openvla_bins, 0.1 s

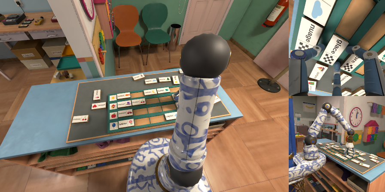R 236 37 764, -1 61 79, -18 -78 60, 56, tips 0 -42 147, 27 18 146, -29 18 146. Base. Camera 664, 0 -62 -79

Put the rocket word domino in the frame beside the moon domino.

128 125 125 128 128 128 121 128 129 128 129 128 128 128 128 128 128 128 128
